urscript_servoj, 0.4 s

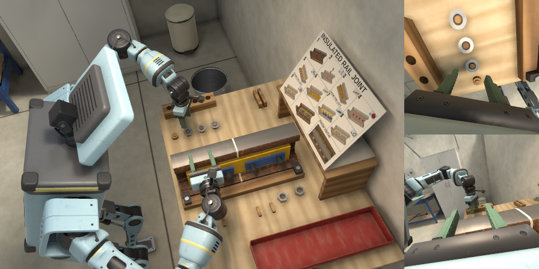R joints 85 48 -63 107 -29 38 -77, 486 -51 264, 0 100 1, 100 0 0, 60. L joints 138 50 -124 111 -82 70 27, 471 268 99, -1 -1 -100, -48 -88 1, 60. Torso joints 409. Base. Camera 456 -765 1316, 4 61 -79, 97 -22 -12
servoj([1.4884, 0.8430, -1.0936, 1.8649, -0.5030, 0.6701, -1.3368]) # right
rq_move(117) # right
servoj([2.4060, 0.8768, -2.1562, 1.9418, -1.4366, 1.2146, 0.4699]) # left
rq_move(115) # left
set_torso([0.409])
set_base([0.000, 0.000, 0.0000])

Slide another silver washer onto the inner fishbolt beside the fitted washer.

servoj([1.4891, 0.8412, -1.0944, 1.8638, -0.5041, 0.6694, -1.3361]) # right
servoj([2.3867, 0.8738, -2.1607, 1.9375, -1.4526, 1.1987, 0.4731]) # left
set_base([0.000, 0.000, 0.0004])
